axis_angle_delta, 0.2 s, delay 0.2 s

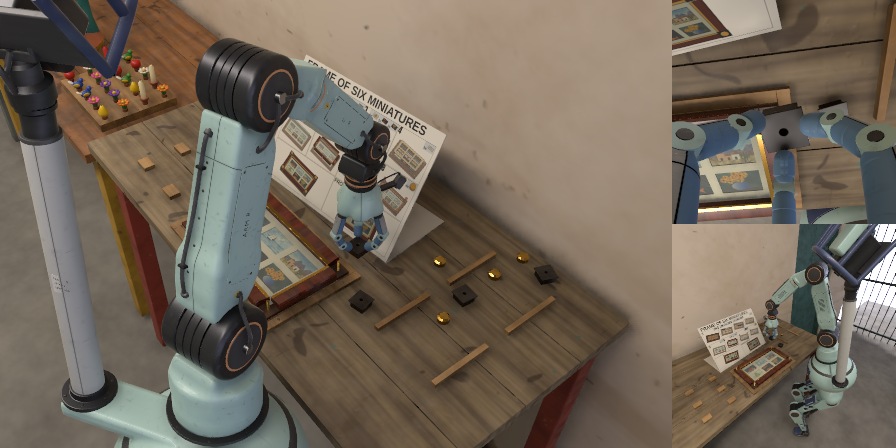R 345 -109 111, 1 -1 -100, -94 -34 -1, 31, tips 0 -25 146, 19 12 145, -20 12 145. Base. Camera -587 -374 1075, 69 23 -69, 33 -94 1

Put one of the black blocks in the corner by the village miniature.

position: -0.5 4.0 0.4; rotation: 0.06 0.02 -1.00 7.7; gripper: 1.6; thumb: 0.0 0.5 -0.2; index: -0.6 -0.4 -0.3; middle: 0.6 -0.3 -0.3
base: 0.0 0.0 0.0
